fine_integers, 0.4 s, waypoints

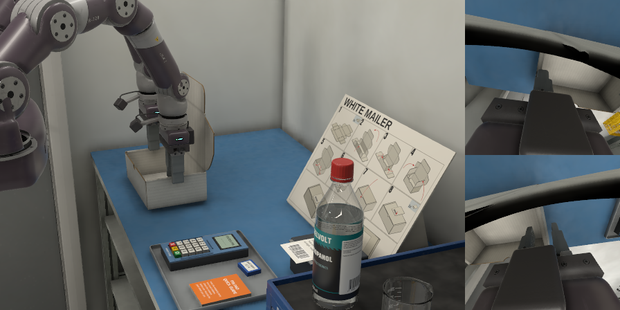R 446 64 866, -1 0 -100, 0 -100 0, 36. L 447 280 867, 1 1 -100, 2 -100 -1, 0. Base. Camera 71 -1364 1494, 32 87 -37, 94 -35 -1
44626,6403,86626,31372,-5,-141,3634,44664,27991,86696,-31298,-275,-89,0,0,0,0

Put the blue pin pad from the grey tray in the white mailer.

43259,-105,89027,31326,-28,-73,9400,43692,31620,90368,-31295,-251,-105,34,9,-11,-3
